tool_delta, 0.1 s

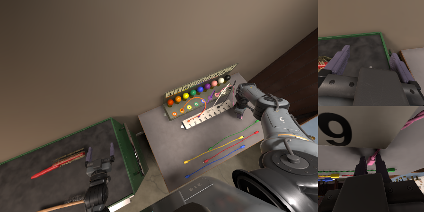R 650 871 261, 40 84 -35, 67 0 75, 23. L -305 638 13, -27 40 87, 96 18 22, 94. Base. Head -25 68. Camera 888, 0 93 37, 100 0 0

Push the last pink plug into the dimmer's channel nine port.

R499499501502503503477 L500500500 E501500
